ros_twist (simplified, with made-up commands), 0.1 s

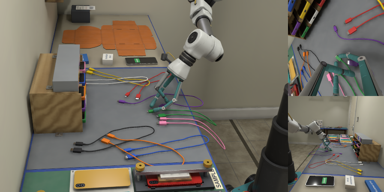R 516 -238 878, 57 -8 -82, -81 12 -57, 47, tips 0 54 154, 15 8 200, -16 9 200. Base. Camera 1139 751 1596, -44 -74 -50, -87 48 5

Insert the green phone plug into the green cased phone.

twist: {linear: {x: 0.008, y: 0.001, z: -0.036}, angular: {x: 0.00, y: 0.00, z: 0.00}}
gripper: {position: 0.047}
thumb: {thumb_x: 0.000, thumb_y: 0.000, thumb_z: 0.000}
index: {index_x: 0.000, index_y: 0.000, index_z: 0.000}
middle: {middle_x: 0.000, middle_y: 0.000, middle_z: 0.000}
cmd_vel: {linear: {x: 0.000, y: 0.000}, angular: {z: 0.00}}
